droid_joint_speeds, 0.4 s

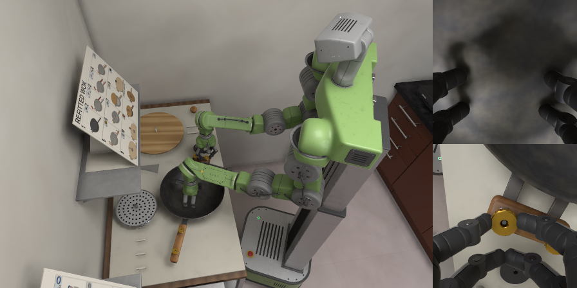R joints -20 -11 69 43 45 -126 35, 488 -47 104, 0 0 -100, 87 50 0, 18, tips 18 -17 146, 18 17 146, -18 6 142, -18 -6 142. L joints -4 -19 78 26 32 -103 134, 489 166 31, 0 0 -100, 13 -99 0, 70, tips 18 43 147, 18 -43 147, -18 -43 147, -18 43 147. Torso joints 789. Base. Camera 200 825 1327, 16 -61 -78, -96 -29 2

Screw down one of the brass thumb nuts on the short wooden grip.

[-0.02, -0.18, 0.18, -0.04, -0.05, 0.07, 1.52, 0.98, 0.000, 0.000, 0.000, 0.000, 0.000, 0.000, 0.000, 0.000, 0.000, 0.000, 0.000, 0.000, 0.00, 0.01, -0.01, 0.00, -0.01, 0.01, -0.01, 0.45, 0.000, 0.000, 0.000, 0.000, 0.000, 0.000, 0.000, 0.000, 0.000, 0.000, 0.003, 0.000, 0.005, 0.000, 0.000, 0.000]
